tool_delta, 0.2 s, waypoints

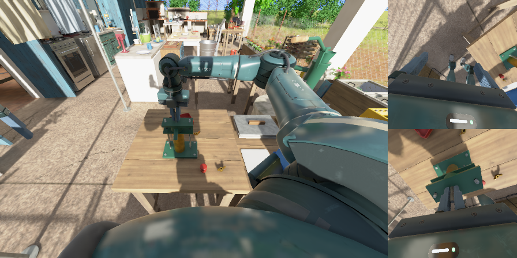R -76 343 434, -1 100 -1, 99 1 -15, 9. L -485 240 201, 0 100 0, 82 0 58, 110. Base. Head -35 43. Camera 570, 0 69 73, 100 0 0

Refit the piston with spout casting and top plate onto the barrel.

R499499502501499500491 L500500500 B500500500
